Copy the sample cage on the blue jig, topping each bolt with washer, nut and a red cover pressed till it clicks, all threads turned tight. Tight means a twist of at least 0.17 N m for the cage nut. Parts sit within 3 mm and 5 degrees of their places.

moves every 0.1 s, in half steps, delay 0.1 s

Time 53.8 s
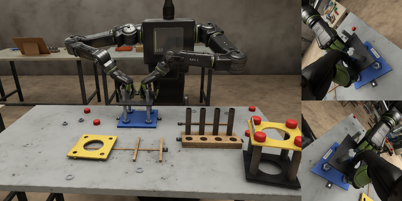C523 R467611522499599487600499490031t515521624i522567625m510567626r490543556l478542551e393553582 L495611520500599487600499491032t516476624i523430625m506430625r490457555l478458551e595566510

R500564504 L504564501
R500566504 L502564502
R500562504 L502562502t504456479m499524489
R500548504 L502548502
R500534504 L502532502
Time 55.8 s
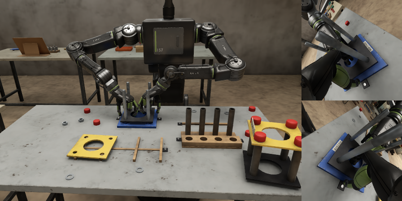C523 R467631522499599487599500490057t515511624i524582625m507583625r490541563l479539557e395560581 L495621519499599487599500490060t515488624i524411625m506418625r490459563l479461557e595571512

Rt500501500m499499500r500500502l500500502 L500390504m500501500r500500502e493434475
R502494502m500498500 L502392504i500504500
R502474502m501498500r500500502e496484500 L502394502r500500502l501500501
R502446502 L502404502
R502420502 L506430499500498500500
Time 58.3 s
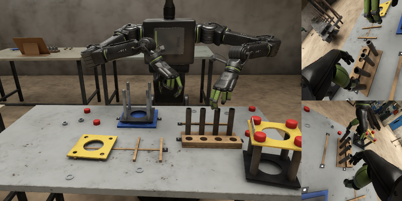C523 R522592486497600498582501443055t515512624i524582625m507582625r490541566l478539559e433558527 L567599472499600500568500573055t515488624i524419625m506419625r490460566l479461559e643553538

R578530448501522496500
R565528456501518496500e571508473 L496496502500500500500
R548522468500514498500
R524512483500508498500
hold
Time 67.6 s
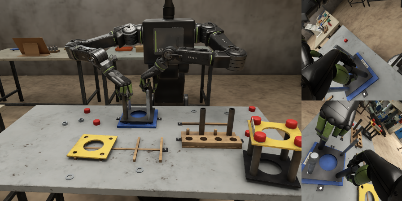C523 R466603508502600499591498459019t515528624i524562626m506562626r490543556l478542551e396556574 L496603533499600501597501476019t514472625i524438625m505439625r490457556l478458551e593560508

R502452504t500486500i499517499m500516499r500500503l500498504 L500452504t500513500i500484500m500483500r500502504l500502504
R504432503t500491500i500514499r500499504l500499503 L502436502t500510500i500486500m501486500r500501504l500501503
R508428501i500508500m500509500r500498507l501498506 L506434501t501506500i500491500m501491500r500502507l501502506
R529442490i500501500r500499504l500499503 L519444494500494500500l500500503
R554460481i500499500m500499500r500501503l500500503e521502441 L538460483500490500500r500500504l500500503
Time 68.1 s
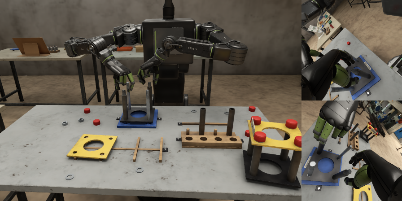C523 R468588507502600499591498459044t515517624i523577626m507577625r490541562l478540556e396553570 L497589533499600501597501478044t515483625i524424626m506424625r490460563l478460556e593552507

R581476472r500500502l500500502e534510419 L565468470500484500500r500500502l500500502
R597488466r500500502e547514408 L588470459500480500500r500500502
R604498463500500502500e553514407 L597476456500478500500
R602502463r500500502l501500501 L598482458500476500500r500500501l500500501
R600506464500500500500r500499501 L598490460500476500500
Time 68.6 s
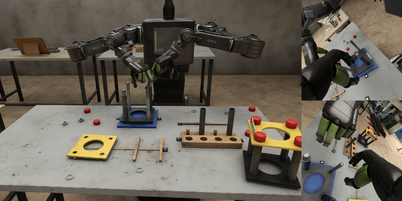C523 R493586498500600500591500459044t515517624i524576625m506576625r490541565l478540558e409556547 L519582523499600501600501496044t515482625i524424626m506424625r490459565l478460558e617548514

R598512464r500499501 L598498458500476500500l501501501
R598516462l500500501 L597504456500478498500
R596518462 L597508456500478498500
R596520462498498500500 L597512456500478498500
R596520462 L593516456500478500500
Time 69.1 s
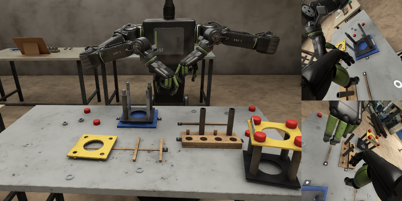C523 R519590487500600500592500460044t515517624i524576625m506576625r490540566l479540560e431560529 L545584511499600501598501518044t515482625i524424626m506424625r490459566l479461559e641548534

R594520464 L591518455500480500500e553490570
R594518464e590498461 L591520451500480498500
R594518464 L588520447500482498500
R592518464 L584522445500484498500
R575520471500500500500 L577526438500486500500
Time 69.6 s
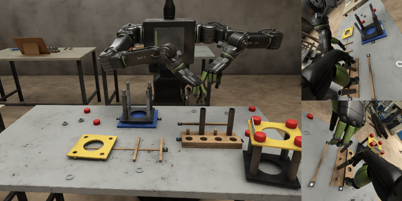C523 R546596477500600499592500460044t515517624i524576625m506576625r490540566l479540560e456560519 L570590497499600501594501534044t515482625i524424626m506424625r490459566l479461559e651547550

R554516479 L570526429500486500500
R527508489 L553526419500488498500
L532524413500490498500
L511522424500492498500
L497518444498494498500
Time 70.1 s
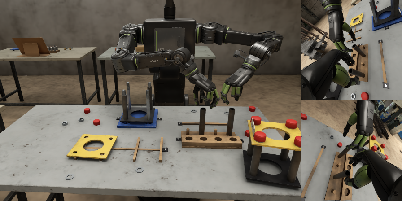C523 R553598474499600500592500460044t515517624i524576625m506576625r490540566l479540560e464561518 L582597475499600502590500544044t515482625i524424626m506424625r490459566l479461559e648550545

L492508471
hold
hold
hold
hold
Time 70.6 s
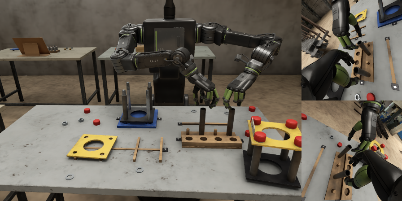C523 R553598474499600499592500460044t515517624i524576625m506576625r490540566l479540560e464561518 L582599471499600501589501545044t515482625i524424626m506424625r490459566l479461559e646551542

hold
R496498502 L496498502
R494496503 L492496503
hold
R496498502
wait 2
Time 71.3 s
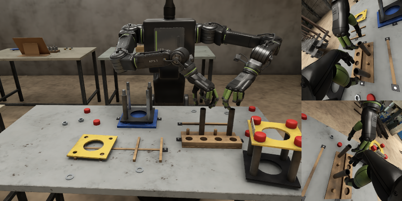C523 R553598474499600499592500460044t515517624i524576625m506576625r490540566l479540560e464561518 L581598471499600501589501545044t515482625i524424626m506424625r490459566l479461559e646551542

R498514502t500505500i500495500m500495500 L498514502t500494500i500505500m500505500
R496530502 L498532502
R496538502t500505500i500495500m500495500 L498538502i500506500m500505500
R498534502t500504500i500495500m500495500 L498536502t500495500i500506500m500505500
R498526502t500504500i500495500m500495500 L498528502t500495500i500506500m500505500
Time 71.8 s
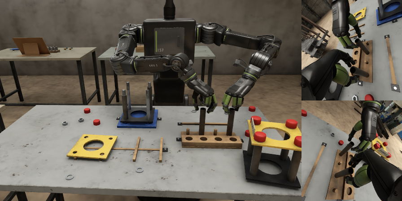C523 R553606474500600500592500460032t515523624i524570625m506570625r490540566l479540560e464565519 L581606471499600501589501545031t515476625i524431626m506430625r490459566l479461559e646554542

R498516502t500504500i500495500m500495500 L498516502t500495500i500506500m500505500
Rt500505500i500495500m500495500 L498506502t500495500i500506500m500505500
R499500504t500505500i500495500m500495500 Lt499495500i500506500m500505500
Rt500505500i500495500m500495500 Lt499495500i500506500m500505500
Rt500505500i500494500m500498500 Lt500500499i500501499m500505500
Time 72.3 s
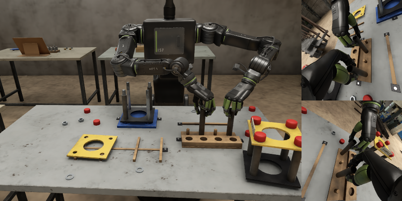C523 R553608474500600499592500460019t515529625i524562626m506563626r490540566l479540560e464566520 L581609471499600501589501545018t515471625i524438626m506438625r490459566l479461559e646555542

Rt500500499i500494500m500501500 Lm500505500
Rt501508498i499497499m500496499l500500499 Lt501495499i499504499m500500499
Rt501515495i499495497m499492497r500500497l500500497 Lt501486497i499508498m500502498r500500499l500500499
Rt501514497i499496498m500494498l501500497 Lt501481495i498510497m500504497r500500497l500500497
Rt501514496i499494498m500494497r500500497 Li498510497m500506498
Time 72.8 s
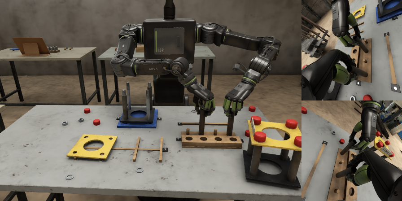C523 R553608474499600499592500460016t515530624i524560625m506562625r490540564l479540557e464566520 L581609471499600501589501545015t514469625i524439626m506440625r490460565l479461558e646555542

Rt501514496r500500497l501501498 Lr500500497l501500497
R498494502m499493497l500500498 L498494502t503483495i498511497r500500497l501499498
R498476502r500500497l500500498 L498476502m499507497l501499498
R498456502r500500497l500500498 L498454502t503482495r500500497l500500498e501478496
R497444504t501515495i498492497m500492497l500501498 L499442504t503480494i498512496m499508497l500500498e504476500
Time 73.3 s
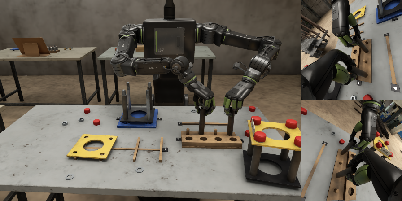C523 R553604474499600499592500460015t515531624i524560626m506562625r490540560l479540554e464564519 L581605471499600501589501545015t514469625i524439626m506440625r490460560l479460554e646552542

R496444513500498498500t501514496r500501497l500501498 L499438510500502500500t503479493i498513496m500508496r500499497l500500498
R488448536500492500500t501516495l500501498e479476496 L499432526500510500500t504478492l500499498
R479452559500488500500t502518494i499491497m500491496e464480500 L501426542500518500500
R471450576500484500500t502519494m500490496r500501499l500501499e456484503 L497422557500524500500i497513495r499499498l500499499
R470446584500480500500e456484505 L492420565500530500500
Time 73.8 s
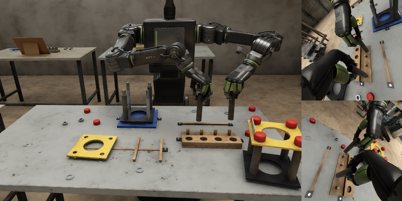C523 R549591485500600499595500468015t515531624i524560625m506562625r490541557l478541551e456559519 L581587479499600500594501534014t514468624i525439626m506440625r490459557l479459552e649547545

R469448588500478500500r499502499 L480422571500536500500
R471448588500478500500 L472426570502540500500
R470448586502476500500 L466428571502542500500
R473444588502474500500 L464426569502542500500
R479444589502472500500 L464426569500540500500
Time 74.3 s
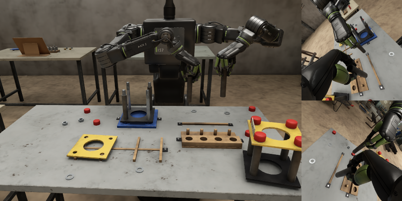C523 R541578508500600499599500489015t515531624i524560625m506562625r490543556l478542551e446555521 L575568497500600500600500499014t514468624i525439626m506440625r490458556l478459551e649543544

R487440588500470502500 L468428568500536500500
R502438584500470502500 L475444556502526500500
R516434583502470500500 L481462541502518500500
R524436582502470500500 L489482522
R524440580502472500500
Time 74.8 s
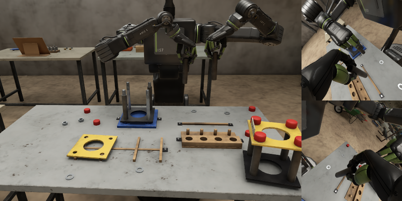C523 R542562530499600499599501516015t515531624i524560625m506562625r490543556l478542551e451546518 L569556510500600501597500477014t514468624i525439626m506440625r490458556l478459551e646540540

R518454564502478500500
R512468547500484500500
R503484526500492500500
R499494510
hold
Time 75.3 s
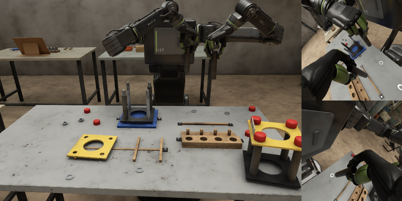C523 R545556541499600499596501528015t515531624i524560625m506562625r490543556l478542551e457542516 L569556510500600501597500478014t514468624i525439626m506440625r490458556l478459551e646540540

L498496502
hold
Lt505479493i497514495r500499499l500499500
hold
R499496504 L499496504
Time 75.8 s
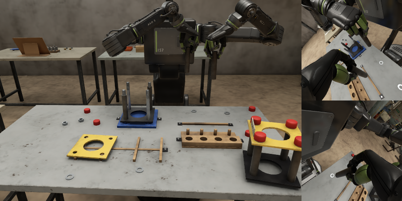C523 R545556541499600500596501528015t515531624i524560625m506562625r490543556l478542551e458542516 L569556510500600501597500478014t515469624i525439626m506441625r490457556l478458551e646540540

Le502496504
hold
hold
R498498502
L498496502 B500497500
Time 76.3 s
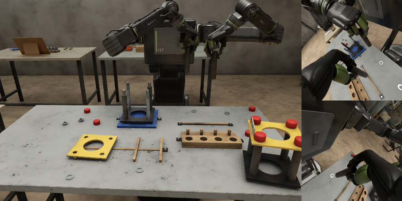C523 R545556541499600500596501528015t515531624i524560625m506562625r490543556l478542551e458541516 L569556510500600501597500478014t515469625i525439626m506441625r490457556l478458551e646539541

B502489500
B504478500
B506466500
B507456500
Ri498490496 B509448501
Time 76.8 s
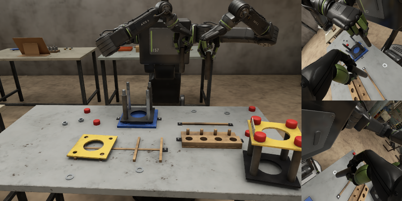C523 R532556540499600500596501528015t515531624i524560625m506562625r490543556l478542551e443542516 L556556509500600501597500478014t515469625i525439626m506441625r490457556l478458551e632539539

B510441501
B511437500
B511435500
B511435500
B510438501
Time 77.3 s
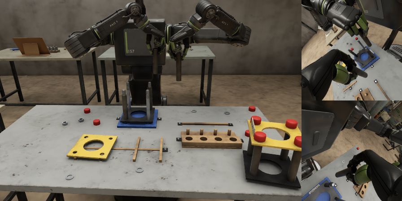C523 R497556537499600500596501528015t515531624i524560625m506562625r490543556l478542551e410542513 L522556506500600501598500478014t515469625i525439626m506441625r490457556l478458551e598539537

B509442500
B508449500
B507458500
B506468501
B504478500
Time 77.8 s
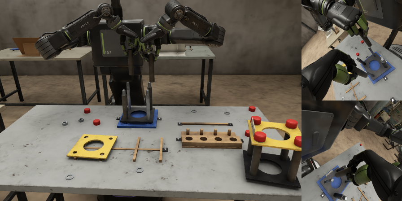C523 R470556536499600499596501528015t515531624i524560625m506562625r490543556l478542551e384541511 L495556505501600501598500478014t515469625i525439626m506441624r490457556l478458551e573539536

B502490500
hold
hold
hold
hold
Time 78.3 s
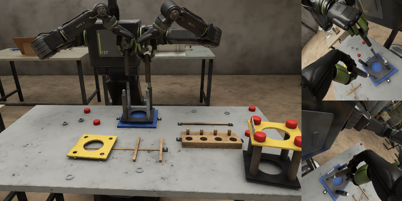C523 R470556536499600499596501529015t515531624i524560625m506562625r490543556l478542551e382541511 L495556505500600501598500478014t515469625i525439626m506441624r490457556l478458551e570539536

hold
hold
hold
hold
R500512504 L501512506
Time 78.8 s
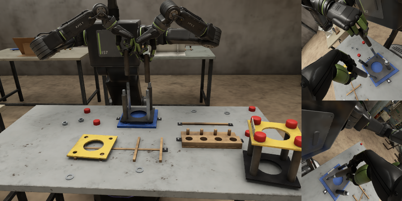C523 R469556535499600500596501528015t515531624i524560625m506562625r490543556l478542551e382541511 L493556504500600501598500478014t515469625i525439626m506441624r490457556l478458551e570539535

R498528504 L497528506
R497534504 L495532505500502500500
R495528505 L497526504
R496516502 L498516504
hold
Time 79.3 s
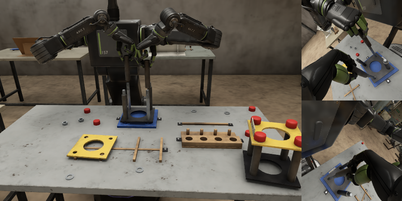C523 R469563536499600500596501529015t515531624i524560625m506562625r490543556l478542551e380547511 L493563505500600501597500477014t515469625i525439626m506441624r490457556l478458551e571542537

Lt503479493i496515494m499507497
hold
hold
R496498500 L496496502
R496500500i498491497m499489495 L495498505
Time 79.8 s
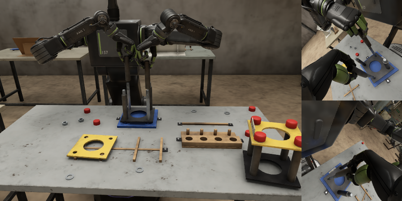C523 R469563536499600500596501529015t515531624i524560625m506562625r490543556l478542551e380547511 L493563505500600501597500477014t514469624i524439626m506441624r490457556l478458551e571542537

R498502498 L495500505
R498504498 L497502504
R498508500 L497506504
R498514502 L498514504
R498530504498500500500 L498530502
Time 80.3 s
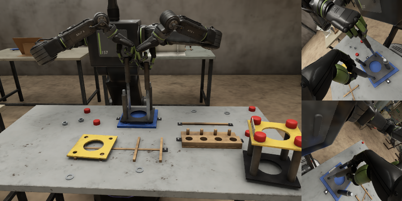C523 R469566535499600500596501528015t515531624i524560625m506561625r490543556l478542551e379549511 L493566505500600501597500477014t514469625i524439626m505441624r490457556l478458551e572542538

R499548506 L500548500502500502500
R499566506496500500500 L500566500
R499578506494500501500 L500578498502500502500
R499584506 L500582500
R497584504 L500584502
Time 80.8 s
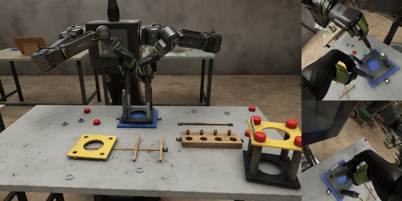C523 R469585536498600497596503529015t515531624i524560625m506561625r490543556l478542551e377560514 L493584505498600503597502477014t514469625i524439626m505441625r490457556l478458551e573548541

R497582504 L498582502500498500500e503518510
R498576502 L498576502e501516506
R498558502 L498556502500500500500e498510500
R498538502 L498536502e498506498
R498516502 L498514502e500508502
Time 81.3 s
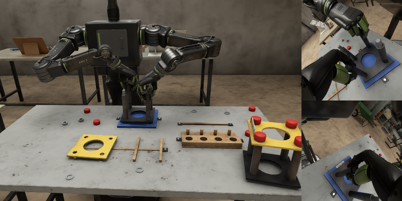C523 R469603536499600497596502529014t515531624i524560625m506561625r490543556l478542551e374570518 L493602505498600504597503478014t514469624i524439626m505441624r490457556l478458551e573552542

Le500506502
Lt502479493i498515495
L498496502
R498500502t501514496i498493498m500493497 L498498502t502484495i498511496m500505498
Rt500505499i499497499m500498499 L498498502500502500500t501495499i499504499m500502499
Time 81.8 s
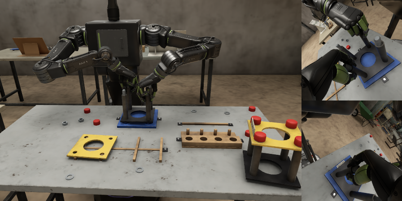C523 R469603536499600496596502529014t515531624i524560625m506561625r490543556l478542551e374571519 L493603505498600503597503478014t513469624i525439626m506441625r490457556l478458551e573553543

R498500502500502500500t500499500i500501500m500501500 Lt501501500i499499500m500499500
Rt500497500i500503500m500503500 L498498502500502500500t501503500i499496500m500497500
R498496502t500496500i500505500m500505500 L498494502t501504500i499495500m500495500
R498476502t500484500i501519500m500518500r500500503l501498503 L498474502t501516499i500483499m500483500r500501504l501502503
R498452502t500484500i500519500m500519500r500499504l500499503 L498450502t501517499i500482499m500481500r500501503l500501503
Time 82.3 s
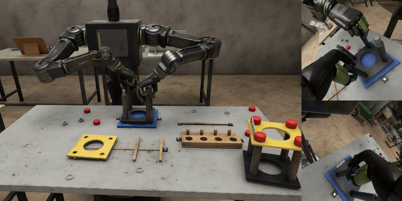C523 R469602536499600497596502528029t515524625i524568625m505569625r490543557l478542552e374570518 L493601505498600504597503476029t514476625i523431626m506433625r490458556l478458552e573552542

R498436502i500514500m501513500r500498507l501498505 L498436502t501512499i500487499r500502507l500501504
R496432500i499504500r500499504l500499503 L496436502t501505500m501494500r500501504l500501502
R484444484500502500500t500499500r500501503 L491462493l500500502
R469464463500504500500r500500502l500500502 L482494480r500500502l501502503
R453486441500508500500r500500502 L465524458500498498500r500500502
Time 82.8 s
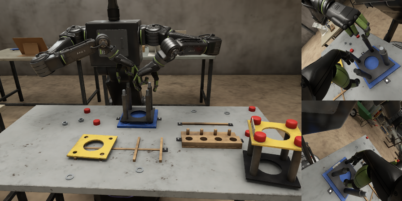C523 R466588532499600496596502526054t515512625i524581625m506581625r490542563l478540557e372562516 L491590503498600503597503476055t515488624i524418625m506419625r490459563l478460556e572550539

R439502427502510500500 L451542441r500500502l501501503e459518442
R434514421502510500500r500500501l501500501 L446552434498498498500r500500502e451526441
R434518421500510500500r500499501l501500501 L447554430e445530444
R437522425500512500500 L453556429498496500500e441530447
R437528427500514500500r500499501l500500501 L457556427
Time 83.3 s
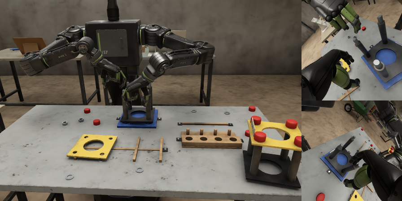C523 R450591510499600498599502517054t515512625i523581625m506581625r490541565l479540559e357563523 L478604484499600503598502479055t515488624i523418625m507419625r490460566l479461559e558557523

R437532429500514500500 L459556424
R435536429500516500500 L459554422496498498500
R435542429500516500500 L453552423496496498500
R440546433500516500500 L443546428496496498500
R444548432500516500500e488508514 L428536438498496500500
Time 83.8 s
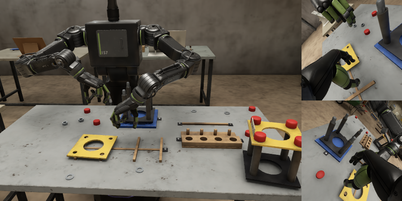C523 R433602490499600499600501502054t515512625i523581625m506581625r490540566l478539559e349567529 L466619463499600502598501481055t515488624i523418625m507419625r490460566l479461559e537565511

R446550432500516500500 L418528451496494498500
R453552429500514500500 L426518467
R461556428500514500500 L445512480496496500500
R475556422498512500500 L471506491e467496490
R487554421498512500500 Le487494493
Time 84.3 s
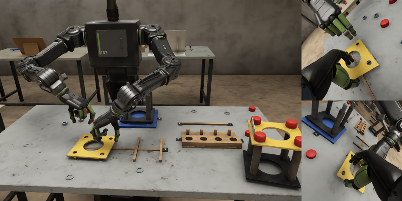C523 R422617470499600500599501489054t515512625i523581625m506581625r490540566l478539559e352571529 L449625454500600501599500485055t515488624i523418625m507419625r490460566l479461559e519566505

R498546436498508500500
R503536453498506500500 L502496504500500500500
R505518475
R503504492
Lm501497500
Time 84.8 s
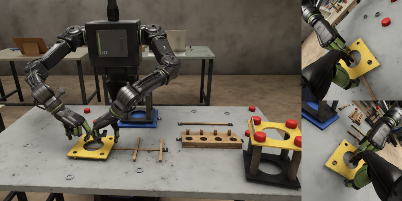C523 R421625458500600499599500485053t515512625i523581625m507580625r490540566l478539559e360573525 L450625454500600501599500486054t515488624i523418625m506422625r490460566l479461559e519566505

Lm501496500
R504498502m499502501 L497498504m501495500
R506510501m498503501 L497510504
R508522501502502502500 L495522507500504500500m501495500
R508526503 L495528507
